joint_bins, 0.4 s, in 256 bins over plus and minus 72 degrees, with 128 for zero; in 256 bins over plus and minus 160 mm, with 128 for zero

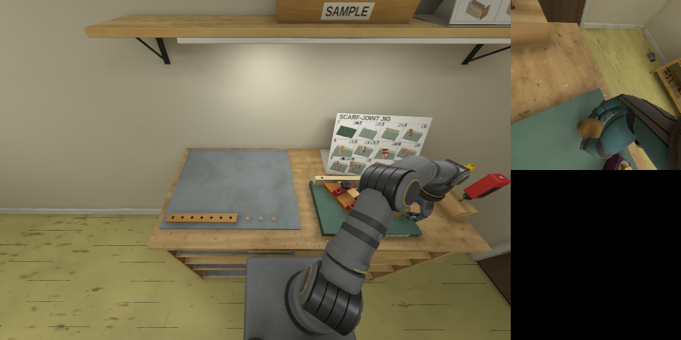R joints 30 50 -42 72 24 69 91, 346 -426 949, 46 15 -88, -82 -31 -48, 31, tips 11 18 104, 21 59 105, 5 63 105. Torso joints 575. Base. Head 0 49. Camera 18 157 1545, 66 0 -75, 0 -100 0

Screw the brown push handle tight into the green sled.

128 128 128 128 128 128 128 114 118 94 142 131 145 133 128 148 135 128 128 128 128 128 128
